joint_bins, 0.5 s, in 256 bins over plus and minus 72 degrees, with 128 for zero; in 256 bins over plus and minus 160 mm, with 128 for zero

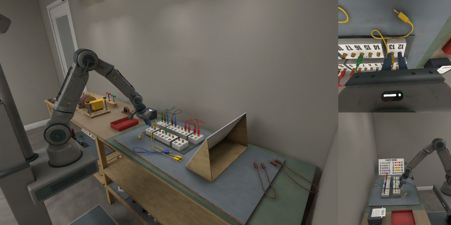R joints 18 25 9 118 10 16 -23, 576 -74 111, 40 4 -92, -5 100 2, 17. Torso joints 488. Base. Camera -138 -967 629, 67 65 -36, 68 -73 -4

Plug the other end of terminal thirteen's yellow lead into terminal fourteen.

109 136 115 112 109 164 138 46 128 128 128 128
